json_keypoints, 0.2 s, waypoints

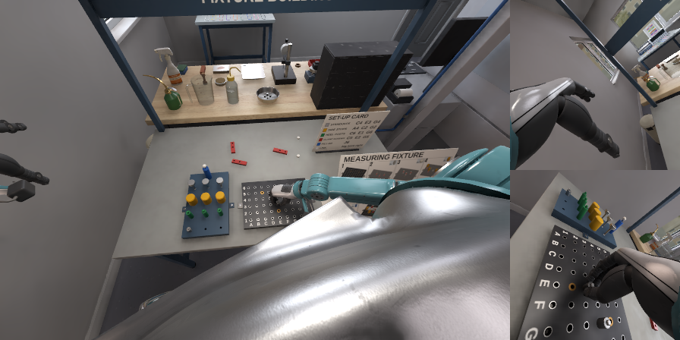R 297 -263 45, 3 1 -100, 80 59 3, 9, tips 15 33 125, 24 57 126, 7 57 125. L 499 264 447, 56 0 -83, -83 0 -56, 96, tips 15 12 123, 21 -106 124, 4 -106 125. Base. Head -28 56. Camera 80 -34 721, 50 -27 -83, -48 -88 0
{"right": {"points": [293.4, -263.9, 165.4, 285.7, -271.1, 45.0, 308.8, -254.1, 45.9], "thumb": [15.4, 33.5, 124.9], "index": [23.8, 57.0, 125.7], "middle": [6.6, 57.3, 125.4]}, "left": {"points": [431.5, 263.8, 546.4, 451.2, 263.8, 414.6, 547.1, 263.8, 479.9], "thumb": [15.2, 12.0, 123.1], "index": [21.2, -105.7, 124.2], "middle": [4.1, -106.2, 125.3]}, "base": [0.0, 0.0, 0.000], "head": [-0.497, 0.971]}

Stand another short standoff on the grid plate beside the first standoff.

{"right": {"points": [293.4, -263.4, 164.3, 287.1, -269.5, 43.9, 307.3, -254.6, 44.7], "thumb": [14.9, 34.9, 124.4], "index": [23.7, 55.8, 125.1], "middle": [6.6, 56.7, 125.3]}}
